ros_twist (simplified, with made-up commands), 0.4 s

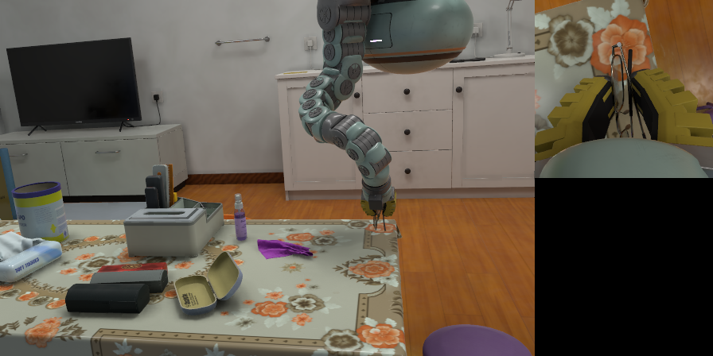R 268 136 71, -44 -37 -82, -65 76 0, 14. Camera 1170 1062 487, -51 -83 -24, -84 54 -7

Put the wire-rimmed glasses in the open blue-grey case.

twist: {linear: {x: 0.070, y: 0.086, z: 0.127}, angular: {x: 0.05, y: -0.11, z: -0.58}}
gripper: {position: 0.011}
